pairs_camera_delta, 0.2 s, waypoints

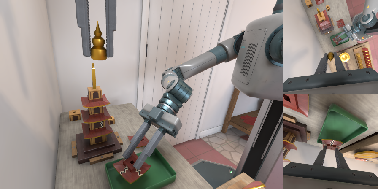R -26 185 404, -59 76 -29, 70 29 -65, 37. L -76 -79 247, -6 93 35, 97 -2 24, 26. Base. Camera 396, 6 -93 -35

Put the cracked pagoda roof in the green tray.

R: position x=+0 y=+1 z=+0 rotation rx=-0.2 ry=+0.5 rz=+0.1 grip=-10 | L: position x=+0 y=+0 z=+0 rotation rx=+0.1 ry=-0.4 rz=+0.0 grip=-26 | base forward=+0 left=+0 turn_left=+0.0
